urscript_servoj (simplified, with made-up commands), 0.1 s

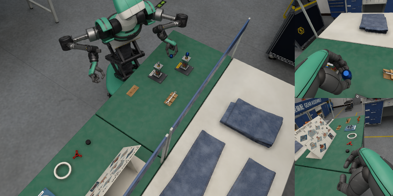R joints 111 99 -71 122 60 -73 111, 529 -455 272, 69 26 -67, 34 -94 -2, 7, tips 17 32 106, 18 63 108, 7 43 74, -10 40 66, -21 39 59. L joints 106 38 -70 117 52 -115 130, 553 118 219, 41 -23 -88, -50 -86 0, 19, tips 14 -28 124, 24 -63 125, 6 -62 125, -10 -43 56, -22 -42 51. Torso joints 153. Base. Camera 1510 -752 1574, -45 31 -84, 55 84 2
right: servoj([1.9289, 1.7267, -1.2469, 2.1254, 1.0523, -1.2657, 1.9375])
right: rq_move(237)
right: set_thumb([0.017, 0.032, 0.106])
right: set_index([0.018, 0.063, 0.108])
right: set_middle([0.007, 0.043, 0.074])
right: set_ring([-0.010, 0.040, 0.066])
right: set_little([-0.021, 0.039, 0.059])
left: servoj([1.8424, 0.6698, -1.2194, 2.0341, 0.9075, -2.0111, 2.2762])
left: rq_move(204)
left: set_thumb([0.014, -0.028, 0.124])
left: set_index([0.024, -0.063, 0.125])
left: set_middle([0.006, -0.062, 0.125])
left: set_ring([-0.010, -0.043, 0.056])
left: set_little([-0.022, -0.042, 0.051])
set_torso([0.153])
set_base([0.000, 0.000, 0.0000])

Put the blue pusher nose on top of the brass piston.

right: set_thumb([0.017, 0.031, 0.106])
right: set_index([0.017, 0.063, 0.108])
right: set_ring([-0.010, 0.040, 0.065])
left: servoj([2.0395, 0.5942, -1.3918, 2.0693, 1.0992, -2.0089, 2.4987])
left: rq_move(242)
left: set_thumb([0.016, -0.042, 0.120])
left: set_index([0.023, -0.054, 0.122])
left: set_middle([0.006, -0.057, 0.123])
left: set_ring([-0.010, -0.043, 0.055])
left: set_little([-0.021, -0.042, 0.051])
set_base([0.000, 0.000, 0.0002])
